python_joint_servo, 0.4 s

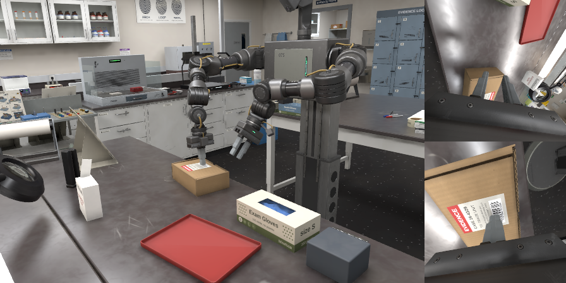R joints 88 12 -118 72 -55 9 72, 596 -114 89, 2 14 -99, -99 15 0, 0. L joints 79 23 -92 105 -68 -43 67, 586 92 172, 56 -16 -81, 82 -8 57, 30. Torso joints 938. Base. Camera 1432 990 582, -60 -75 -28, -77 64 -4
right.servo_j([1.531, 0.203, -2.051, 1.248, -0.961, 0.159, 1.255])
right.gripper.move(0.000)
left.servo_j([1.379, 0.395, -1.609, 1.840, -1.187, -0.752, 1.161])
left.gripper.move(0.030)
torso.move(0.938)
base.move(0.000, 0.000, 0.000)

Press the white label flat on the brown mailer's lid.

right.servo_j([1.528, 0.205, -2.047, 1.249, -0.964, 0.157, 1.254])
left.servo_j([1.379, 0.394, -1.609, 1.839, -1.187, -0.752, 1.161])
